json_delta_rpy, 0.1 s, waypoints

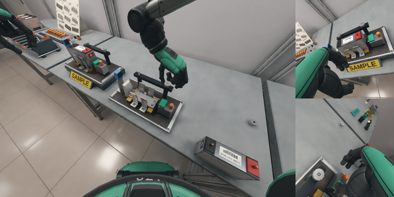R 427 -89 167, -4 0 -100, -37 -93 1, 42, tips 15 18 124, 24 76 126, 6 75 125, -10 40 66, -22 39 59. L 497 435 273, -1 0 -100, -98 17 1, 36, tips 15 -21 124, 24 -72 125, 7 -72 126, -10 -40 66, -22 -39 59. Base. Head 0 45. Camera 140 -2 435, 61 0 -79, 0 -100 0

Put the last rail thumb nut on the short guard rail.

{"right": {"position": {"x": -2.4, "y": 1.8, "z": 1.3}, "rotation": {"roll": -0.3, "pitch": -0.3, "yaw": 0.0}, "grip": 0.45, "thumb": {"thumb_x": 0.2, "thumb_y": -0.4, "thumb_z": 0.0}, "index": {"index_x": 0.0, "index_y": 0.9, "index_z": 0.0}, "middle": {"middle_x": 0.0, "middle_y": 0.7, "middle_z": 0.0}, "ring": {"ring_x": -0.1, "ring_y": 0.9, "ring_z": -0.1}, "little": {"little_x": 0.5, "little_y": 0.0, "little_z": -0.5}}, "left": {"position": {"x": -3.9, "y": 2.6, "z": 2.0}, "rotation": {"roll": 0.1, "pitch": -0.2, "yaw": -0.5}, "grip": 0.37, "thumb": {"thumb_x": 0.1, "thumb_y": 0.3, "thumb_z": 0.1}, "index": {"index_x": 0.0, "index_y": 0.5, "index_z": 0.0}, "middle": {"middle_x": 0.0, "middle_y": -0.5, "middle_z": 0.0}, "ring": {"ring_x": 0.0, "ring_y": -0.1, "ring_z": -0.2}, "little": {"little_x": 0.6, "little_y": 0.0, "little_z": -0.6}}, "base": {"forward": -1.6, "left": 0.1, "turn_left": -7.5}, "head": {"pan": 0.5, "tilt": -0.3}}
